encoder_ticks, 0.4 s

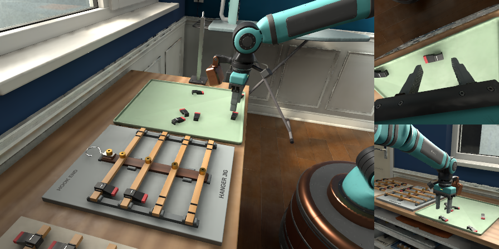R joints 2 1 112 1 68 13, 640 -18 64, 0 1 -100, 26 97 1, 62. Base. Camera 738 763 467, 7 -83 -55, -99 -12 4
2071,2055,3317,2056,2819,2194,62,0,0,2048

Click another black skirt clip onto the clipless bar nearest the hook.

2078,2055,3331,2053,2804,2170,62,0,0,2048
